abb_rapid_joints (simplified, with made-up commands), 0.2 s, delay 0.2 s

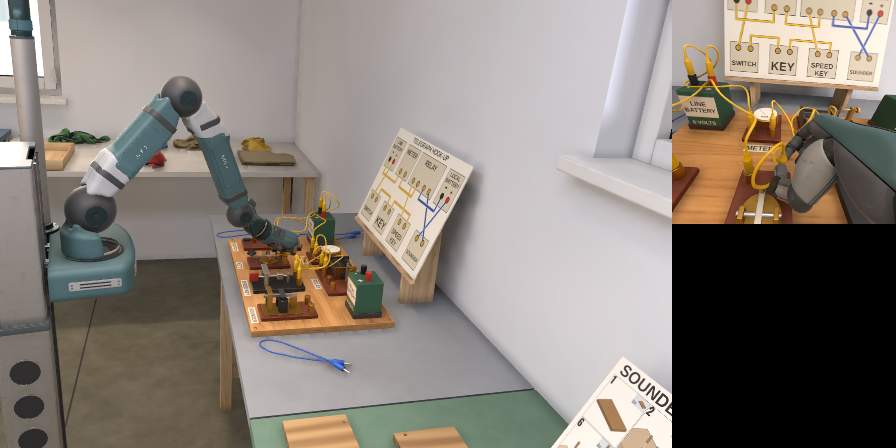R joints -11 34 125 -29 50, 599 141 63, 27 52 -81, 89 -45 0, 2, tips 18 34 107, 18 57 108, 7 44 65. Torso joints 649. Base. Camera 38 -1443 755, 39 86 -33, 92 -39 7
MoveAbsJ [-11.0,34.5,124.6,-29.0,50.4], v10, fine, tool0;
g_MoveTo 1.5;
Set_thumb [17.7,33.9,106.6];
Set_index [18.4,56.7,108.4];
Set_middle [6.8,44.2,64.9];
Set_torso [648.9];
Set_base [0.0,0.0,0.0];

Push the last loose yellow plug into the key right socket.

MoveAbsJ [-11.1,36.3,127.2,-39.4,59.0], v300, fine, tool0;
g_MoveTo 0.0;
Set_thumb [20.0,51.0,96.7];
Set_index [22.4,40.6,97.4];
Set_middle [6.9,45.2,62.9];
